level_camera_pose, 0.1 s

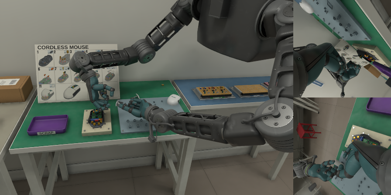R -120 461 756, 95 21 -24, -29 89 -36, 17, tips 17 25 106, 17 70 108, 6 43 74, -10 41 66. L -79 469 734, -97 -8 24, -20 -33 -92, 0, tips 15 -39 124, 16 -55 125, 6 -44 71, -10 -40 63. Base. Camera 587, 2 50 87, 100 -5 0
R470615439595521476471589464017t500500500i500500500m500500500r500500500 L480617434403492524480467408000t500500500i500500500m500500500r500500500 B500500500

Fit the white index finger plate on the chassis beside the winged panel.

R471615439595522476471589466017m500500499 Lt500498499i500503499
